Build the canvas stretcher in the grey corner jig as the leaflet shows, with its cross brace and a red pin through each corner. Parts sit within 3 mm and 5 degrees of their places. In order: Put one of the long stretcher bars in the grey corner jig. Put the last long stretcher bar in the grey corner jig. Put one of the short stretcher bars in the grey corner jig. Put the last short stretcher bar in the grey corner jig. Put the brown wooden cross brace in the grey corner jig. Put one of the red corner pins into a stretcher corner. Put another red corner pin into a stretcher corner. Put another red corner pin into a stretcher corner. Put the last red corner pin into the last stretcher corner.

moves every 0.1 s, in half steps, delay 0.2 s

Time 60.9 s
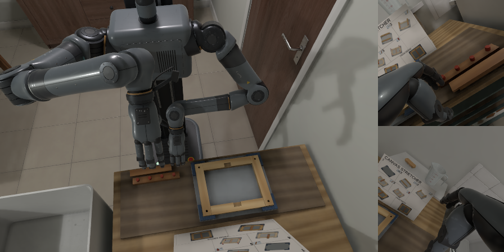C559 R466645326500600501509501400096t517487622i529606623m506607625r482607621e377619360 L468751364491600498487501599052t517487624i527419625m506419625r484419621e558692405

L499508498e495468457
L497520499e492492484
L497528499e494506500
L500532500e493512505
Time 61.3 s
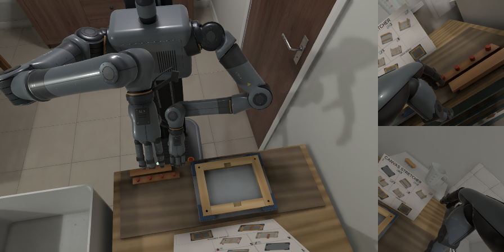C559 R466645326500600501509501400096t517487622i529606623m506607625r482607621e377620360 L468753364491600498487501599052t517487624i527419625m506419625r484419621e558685396

L500528500e495510504
L500522500e494508502
L496512499e494506500
L489504500e490508497
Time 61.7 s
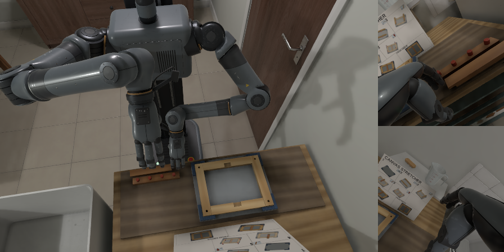C559 R466645326500600501509501400096t517487622i529606623m506607625r482607621e377620360 L468759364491600498487501599052t517487624i527419625m506419625r484419621e556687397

L478498497e482510491
L467498497e473514488
L460498495e467516486
L460500495e466518487
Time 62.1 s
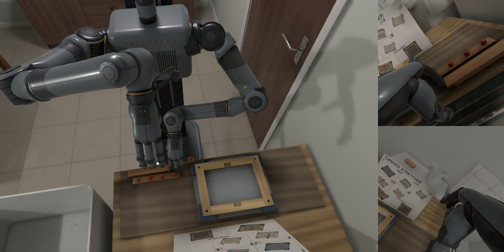C559 R466645326500600501509501400096t517487622i529606623m506607625r482607621e377619360 L463759364491600498487501599052t517487624i527419625m506419625r484419621e553689395

L460500495e466516487
L460498495e464516487
L460498495e464514487
L460500495e464514489
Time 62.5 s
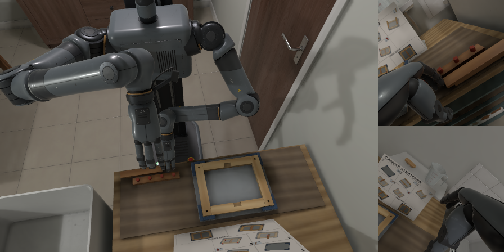C559 R466645326500600501509501400096t517487622i529606623m506607625r482607621e377620360 L455759363491600498488501599052t517487624i527419625m506419625r484419621e545693392

L462500494e465512491
L464500496e468510492
L473498497e475506494
L483498500e484504497
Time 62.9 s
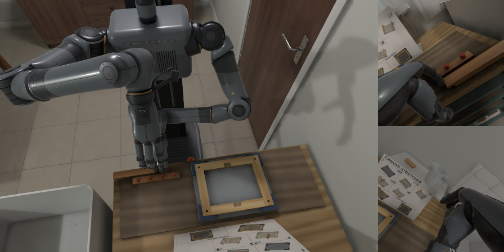C559 R466645326500600501509501400096t517487622i529606623m506607625r482607621e377619360 L446759361491600498488501599052t517487624i527419625m506419625r484419621e537695390

L492494501e495502498
L500490500e501498497
L504482499
L503476501
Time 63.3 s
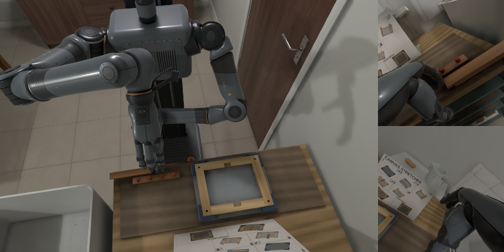C559 R466646326500600501509501400096t517487622i529606623m506607625r482607621e377620360 L444758361491600498488501599052t517487624i527419625m506419625r484419621e536696389

L501470502
L498464501
L488464496
L473466490e474494481
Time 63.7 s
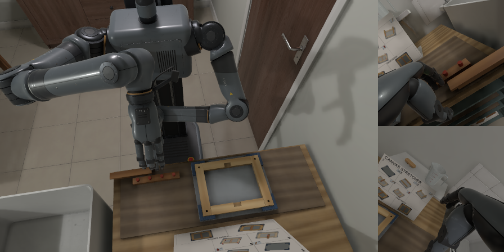C559 R466645326500600501509501400096t517487622i529606623m506607625r482607621e377620360 L445752361491600498488501599052t517487624i527419625m506419625r484419621e537695389

L447472481e449498476
L422480470e423502474
L406488468499500498500e405502478
L403494466e400498482
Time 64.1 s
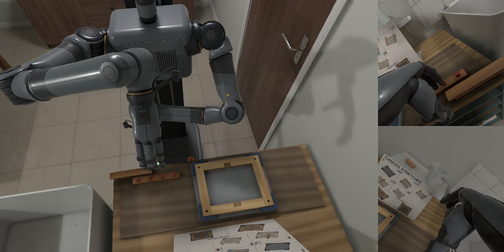C559 R466645326500600501509501400096t517487622i529606623m506607625r482607621e377620360 L434746357491600498488501599052t517487624i527419625m506419625r484419621e526694384

L406502468500500500500e405496489
L413510469500500500500e409494496
L433520477e429494502
L457528486
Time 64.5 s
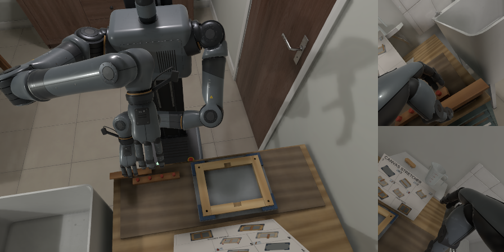C559 R466645326500600501509501400096t517487622i529606623m506607625r482607621e377620360 L414746350493600498488501599052t517487624i527419625m506419625r484419621e505694381

L480522492
hold
hold
hold
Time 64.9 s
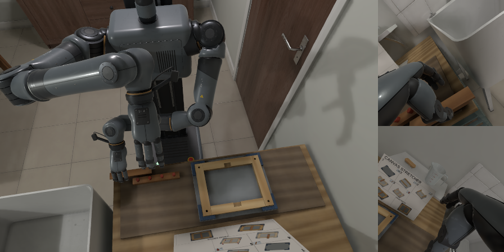C559 R466645326500600501509501400096t517487622i529606623m506607625r482607621e377620360 L408750348493600498488502599052t517487624i527419625m506419625r484419621e499693382

L499522504500502500500t500498500i500502500m500502500r500502500
L499542509501504497500t500495500i500505500m500505500r500505500e496498499
L500546506m500505500e493488492
L501536502500500500500t500496500i500505500m500505500r500505500e494492496
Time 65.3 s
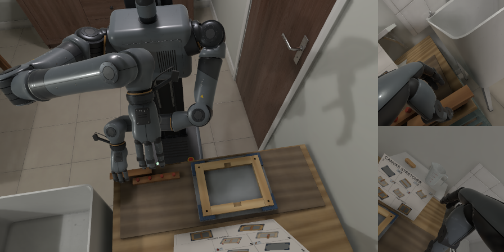C559 R466645326500600501509501400096t517487622i529606623m506607625r482607621e377620360 L408755349493600498489501599048t517485624i526421625m506421625r485421621e499694383

L502526499t500496500i500505500m500505500r500505500e496500501
L500518500t500496500i500505500m500505500r500505500
L500508500t500496500i500505500m500505500r500506500
Lt500495500i500505500m500505500r501506500
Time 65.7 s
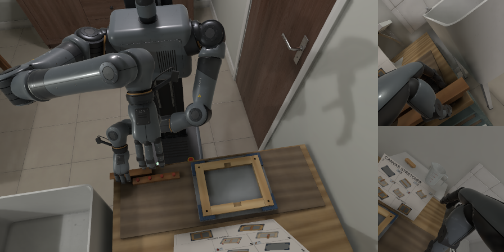C559 R466645326500600501509501400096t517487622i529606623m506607625r482607621e377620360 L408761349493600498489501599036t517480624i526428625m506428625r485427621e497693382

Lt500495500i500505500m500505500r501506500
Lt500495500i500505500m500505500r501506500
Lt500500499i500503500m500501500r500501499
Lt501485496i499507498m500503498r500503499
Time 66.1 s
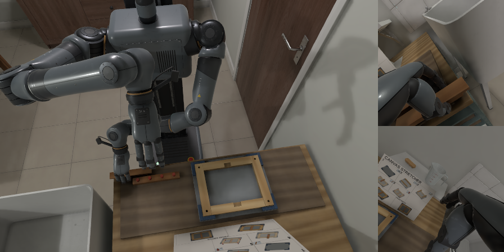C559 R466645326500600501509501400096t517487622i529606623m506607625r482607621e377619360 L408761349493600498489501599027t517477624i525433625m506433625r486434622e497693382

Lt502471491i499513496m500507497r500504499
Lt504462485i498519493m500510496r500505499
L500488500r500506498
L500472500t504463485i498521492m500511496
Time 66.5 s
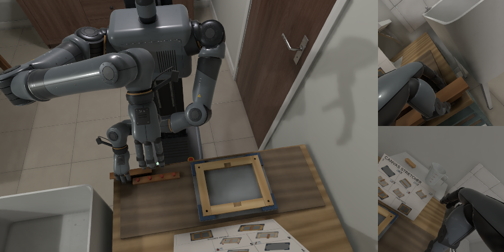C559 R466645326500600501509501400096t517487622i529606623m506607625r482607621e377620360 L408761349493600498489501599024t517474623i525434625m506434624r486434621e497693382

L500446500
L500430500
L500450500
L500482500
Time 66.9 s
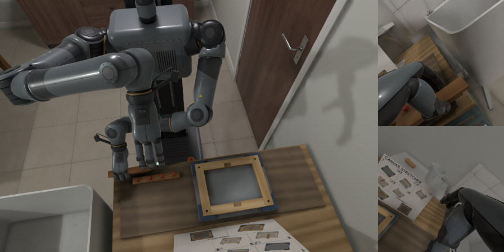C559 R466645326500600501509501400096t517487622i529606623m506607625r482607621e377620360 L408751349493600498489501599024t517474623i525434625m506434624r486434621e499691380

hold
hold
L517490500500506500500e525490487
L540480499502516499500
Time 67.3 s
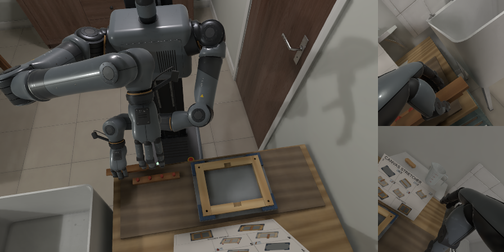C559 R466645326500600501509501400096t517487622i529606623m506607625r482607621e377620360 L408749349493600498489501599024t517474623i525434625m506434624r486434621e499691380

L575478495503528501500
L601482492504536501500e632472483
L618484492504542501500e648456492
L620484492504544501500e650442504
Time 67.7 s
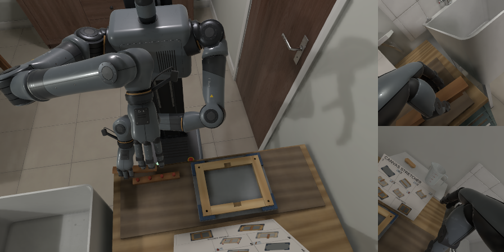C559 R466645326500600501509501400096t517487622i529606623m506607625r482607621e377620360 L422745348493600501508500600024t517474623i525434625m506434624r486434621e519687376

L623488493504546499500e643432520
L621490493506546498500e630426532
L620492492506546498500e616418540
L620496492506544498500e601414545
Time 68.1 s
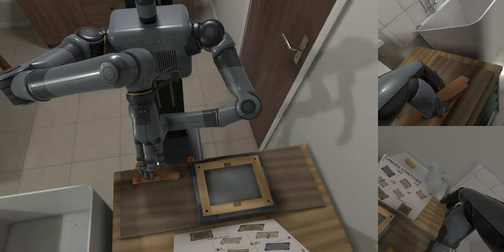C559 R466645326500600501509501400096t517487622i529606623m506607625r482607621e377619360 L448742347495600506540496592024t517474623i525434625m506434624r486434621e549673380

L622498491506544498500e584406547
L622500491506546498500e563400541
L622502491505546496500e543394531
Re500500500 L616504491503544497500e518392515
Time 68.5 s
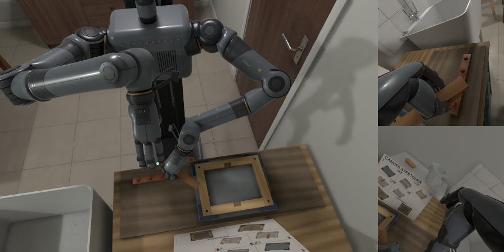C559 R466645326500600501509501400096t517487622i529606623m506607625r482607621e377620360 L474742346499599511568493573024t517474623i525434625m506434624r486434621e567654389

L588502492502532499500
L559500492502520499500
L543504495503516497500
L541504496503516497500
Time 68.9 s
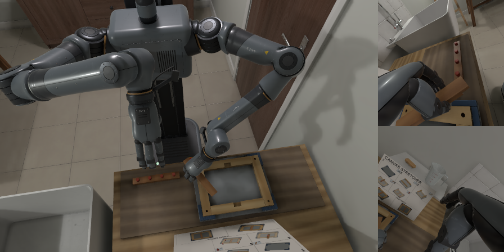C559 R466645326500600501509501400096t517487622i529606623m506607625r482607621e377620360 L494743345502599513583491554024t517474623i525434625m506434624r486434621e569636391

L543502495501514496500e469448477
L548502492499516496500e496480501
L562506495501522497500e532530531
L578508498503530497500
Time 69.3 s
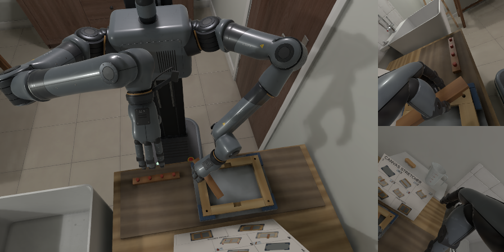C559 R466645326500600501509501400096t517487622i529606623m506607625r482607621e377620360 L503744343506599512589489545024t517474623i525434625m506434624r486434621e565626388

L592510497503534497500
L596514496503536497500
L590518496503534497500
L564520496501526497500
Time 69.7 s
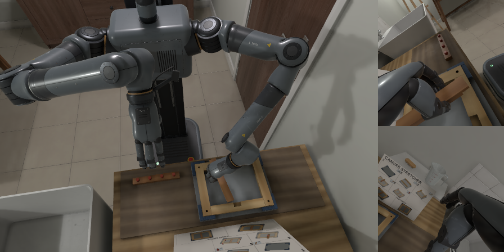C559 R466645326500600501509501400096t517487622i529606623m506607625r482607621e377619360 L522746343510599512597488522024t517474623i525434625m506434624r486434621e573636397

L539522497501516497500
L517526500e493514487
L504522501499502498500e494508489
L500512500e497506492
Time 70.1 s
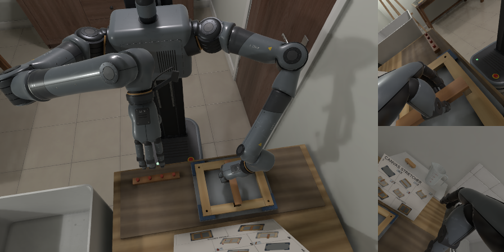C559 R466645326500600501509501400096t517487622i529606623m506607625r482607621e377619360 L531751342512599512599487509024t517474623i525434625m506434624r486434621e573640396

Le499502498
hold
hold
L500502500
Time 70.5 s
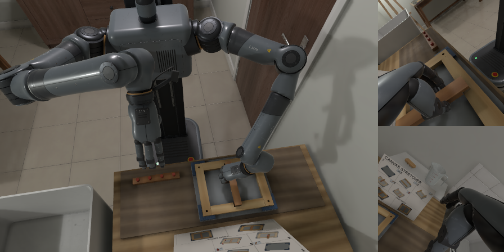C559 R466646326500600501509501400096t517487622i529606623m506607625r482607621e377619360 L531752342513599512599486509024t517474623i525434625m506434624r486434621e573641396

L501508502
L501510502499500503500
L500508500
L501504497
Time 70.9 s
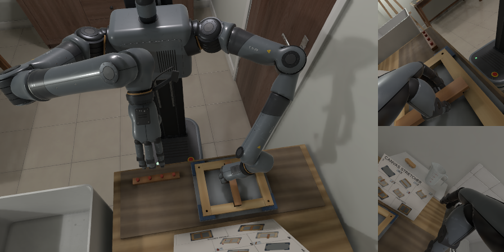C559 R466645326500600501509501400096t517487622i529606623m506607625r482607621e377619360 L531754343512599511599487509024t517474623i525434625m506434624r486434621e573642396

L501502496
L501506496497500499500
L499506498
L496502501497500499500
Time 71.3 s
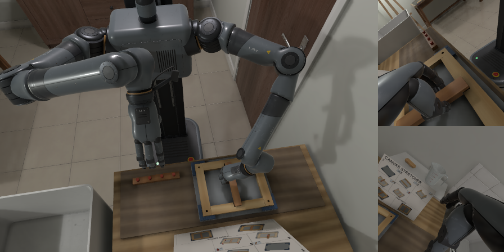C559 R466645326500600501509501400096t517487622i529606623m506607625r482607621e377619360 L531755342512599511599487509024t517474623i525434625m506434624r486434621e572643395

L496500501498500501500
L499504503498500507500
L501508504498500513500
L505508502498500518500
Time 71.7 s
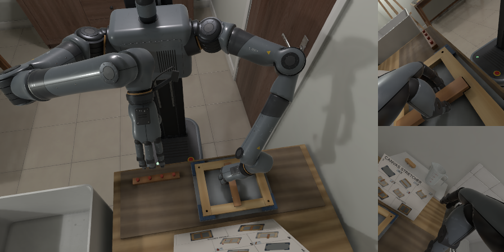C559 R466645326500600501509501400096t517487622i529606623m506607625r482607621e377619360 L531755342510599509599489509024t517474623i525434625m506434624r486435621e573644396

L505508502497500520500
hold
hold
hold
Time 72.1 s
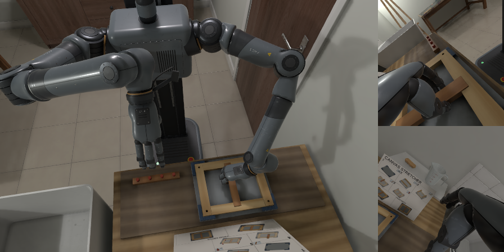C559 R466645326500600501509501400096t517487622i529606623m506607625r482607621e377619360 L531757342498600507600501509024t517474623i525434625m506434624r486435621e574648398

L499500498
L500500500e502512506
Le509526520
Le513534530
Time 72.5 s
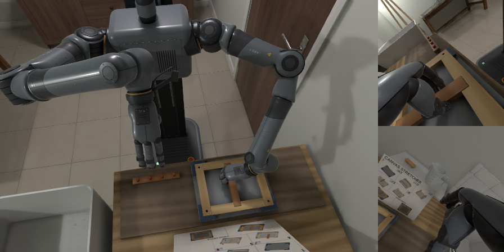C559 R466645326500600501509501400096t517487622i529606623m506607625r482607621e377619359 L531757342499600507600501509024t517474623i525434625m506434624r486435621e574649399

L503500501e511538532
Le508538529
Le506540528
L501500502e504542528
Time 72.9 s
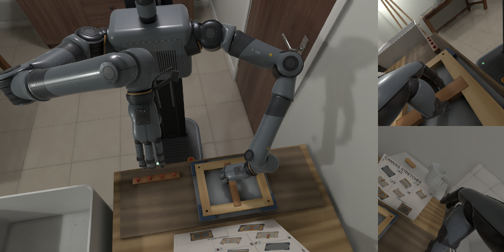C559 R466645326500600501509501400096t517487622i529606623m506607625r482607621e377619360 L531757342498600507600501509024t517474623i525434625m506434624r486435621e576657405

L503500501e502544529
Le499544528
L503500501500500500500e495548529
Le491552529
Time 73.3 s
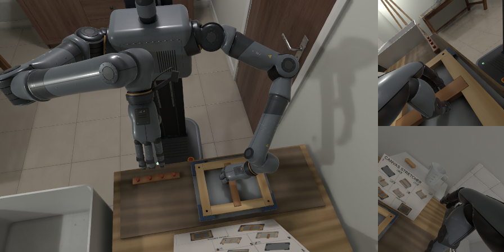C559 R466646326500600501509501400096t517487622i529606623m506607625r482607621e377620360 L531757342498600507600501509024t517474623i525434625m506434624r486434621e577666411

L503502503t503469488i499518493m500509497r500504499e488552527
Lt501486497i499508498m500504499r500502500e491534518
L503500503t500501500i500501500m500500499r500500499
L503498501502500499500t500502500i500499500m500499500r500499500
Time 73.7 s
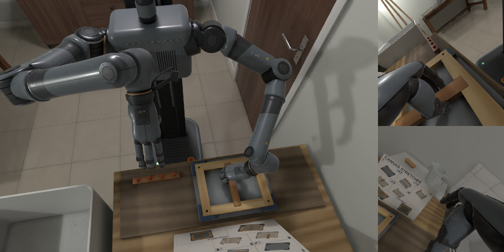C559 R466645326500600501509501400096t517487622i529606623m506607625r482607621e377619360 L531757342498600507600501509024t517474623i525433625m506433625r486434621e575675417

Lt500502500i500499500m500499500r500499500
Lt500502500i500499500m500499500r500499500
Lt500505500i500497500m500497500r500496500
L501490502t500506500i501494499m500493499r499493499
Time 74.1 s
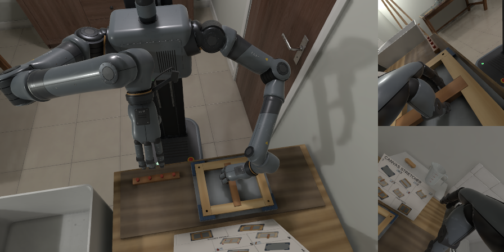C559 R466645326500600501509501400096t517487622i529606623m506607625r482607621e377619360 L531757342498600508600501509030t517477623i526430625m506430625r485431621e575676417

L499480503t500504500i501494499m500493499
L498476501t500501500i500497500m500497500r500497500
L497478499i500501500m500501500
R498500501 L485474499498496501500r500501500
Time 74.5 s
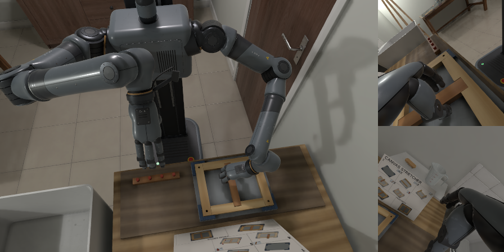C559 R466645326500600501509501400096t517487622i529606623m506607625r482607621e378619359 L531754343498600508600501509041t517482623i526424624m506423624r485425621e576674417

L468470501496488499500i500501500m500501500
L443472505495476498500
L416476508492466496500
L400482510490460497500
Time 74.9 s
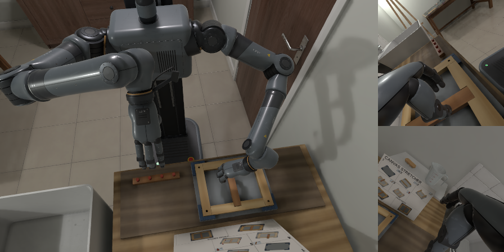C559 R466646326500600501509501400096t517487622i529606623m506607625r482607621e377620360 L525748342499600505598500519040t517481623i526425625m506425624r485425621e578671420

R500500500 L392486513489458498500
L388492512489458498500
L385498511488458496500e460586514
L386504508489458493500e437614514
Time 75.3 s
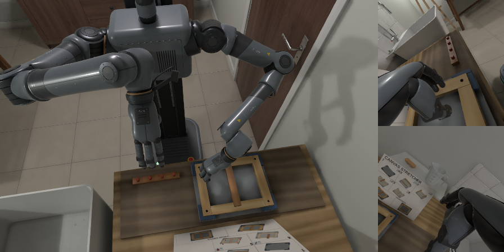C559 R466646326500600501509501400096t517487622i529606623m506607625r482607621e377620360 L503745345501600499588500547040t517481623i526425625m506425624r485425621e577675423

L386508508489458493500
L393514508491458493500
L399520508491460493500
L424526506494470494500
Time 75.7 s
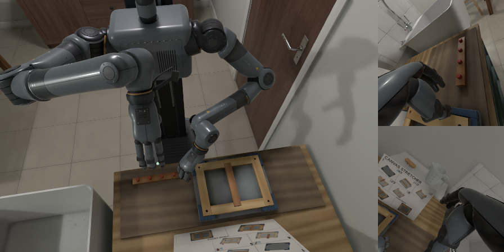C559 R466645326500600501509501400096t517487622i529606623m506607625r482607621e377619360 L479746346507600493569500572040t517481623i526425625m506425624r485425621e560698425

L449530505496482495500
L475524502497492497500
L492510501
hold
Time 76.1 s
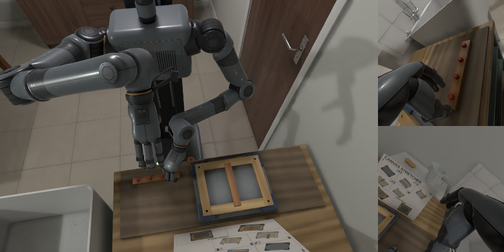C559 R466646326500600501509501400096t517487622i529606623m506607625r482607621e377619360 L467750346512599491557501582040t517481623i526425625m506425624r485425621e547708425

L501500502500500500500
hold
L500500500
L499506498t500496500i500504500m500504500r500504500
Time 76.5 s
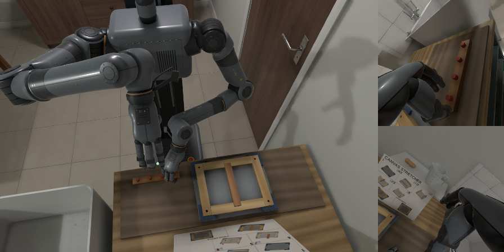C559 R466646326500600501509501400096t517487622i529606623m506607625r482607621e377620360 L467751347512599491557501582040t517481623i526425625m506425624r485425621e547709426

L497518497t500495500i500505500
L497526497i500505500m500505500r500504500
L497524499t500499500i500501500m500501500r500503500
L498516501t501490498i500505499m500503499
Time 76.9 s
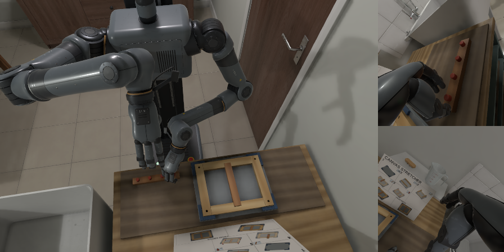C559 R466646326500600501509501400096t517487622i529606623m506607625r482607621e377620360 L467754346512599491557501582031t517477624i526430625m506429624r485429621e546709426

Lt500498500i500501500m500501500
Lt500494499i500504499m500502500
Lt499503501i500499501m500500501
hold
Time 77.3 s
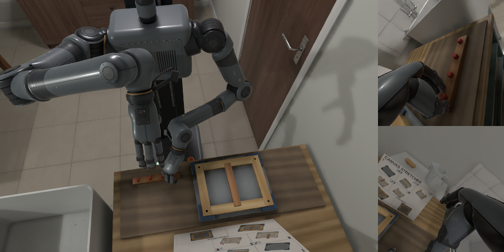C559 R466646326500600501509501400096t517487622i529606623m506607625r482607621e377620360 L466756346512599491557501582024t517473623i525433625m506431625r485431621e545709426

Lt500499500i500502500m500504500r500504500
Lt500496500i499506500m500505500
Lm500505500r500504500
Lt500497500i500505500m500505500r500504500
Lt500497500i499506500m500505500r500504500
Lt500497500i499506500m500505500r500504500
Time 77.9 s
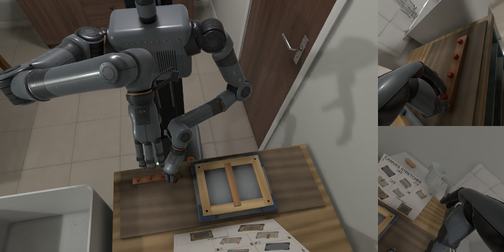C559 R466646326500600501509501400096t517487622i529606623m506607625r482607621e377620360 L466756346512599491557501582016t517470623i525438625m506437625r486436621e545709426

Lt500496500i499506500m500505500r500504500
Li499506500m500505500r500504500
Lt500499500i500503499m500501500r501506500
Lt500496499i500503498m500501499r501508500
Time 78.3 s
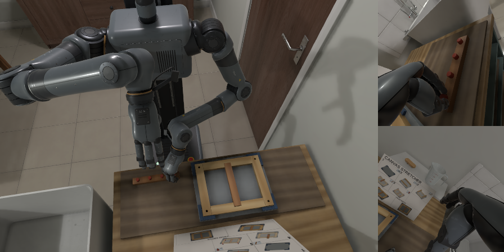C559 R466646326500600501509501400096t517487622i529606623m506607625r482607621e377620360 L466756346512599491557501582008t517467624i524443626m506442625r486441621e545709426

hold
hold
L500494500
L500484500
